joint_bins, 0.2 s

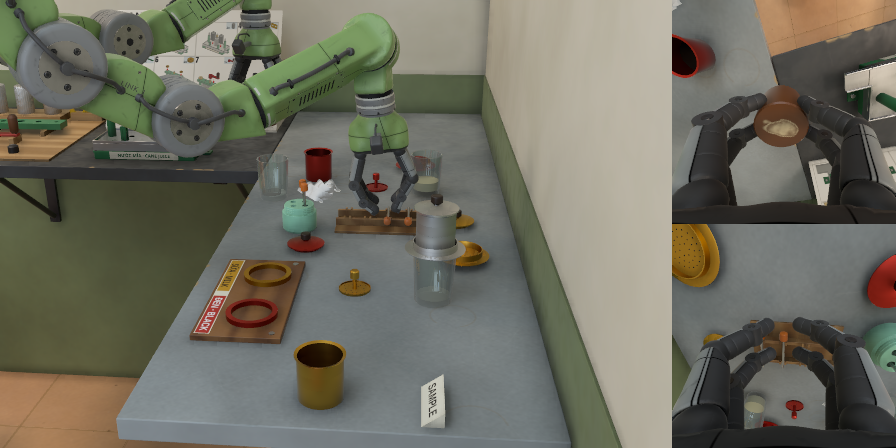R joints -13 33 15 61 133 128 -13, 638 -72 61, 11 1 -99, -93 35 -10, 18, tips 19 -17 146, 18 17 147, -18 17 147, -18 -17 147. L joints 22 9 63 43 116 153 53, 535 382 131, 0 -1 -100, -77 64 0, 30, tips 18 21 146, 18 -26 146, -18 -33 145, -18 28 146. Torso joints 738. Base. Camera 205 -1190 504, 28 89 -37, 95 -30 -1

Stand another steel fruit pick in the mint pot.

133 124 125 135 145 115 140 37 128 128 128 128 128 128 128 128 128 128 128 128 128 128 128 128 128 128 128 30 128 128 128 128 128 128 128 128 128 127 128 128 128 128 128 128
